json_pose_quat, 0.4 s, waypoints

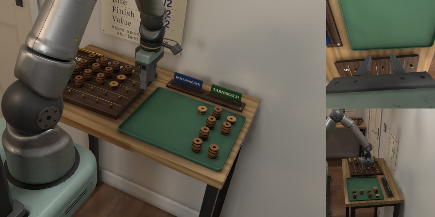R 484 -35 948, -1 1 -100, -100 -4 1, 46. Base. Camera -352 -443 1526, 75 31 -59, 44 -89 9
{"arm": {"position": [0.484, -0.035, 0.948], "rotation": [0.001, 0.721, -0.693, -0.005], "gripper": 0.046}, "base": [0.000, 0.000, 0.000]}

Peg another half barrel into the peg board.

{"arm": {"position": [0.524, -0.177, 0.940], "rotation": [0.001, 0.720, -0.694, -0.003]}}
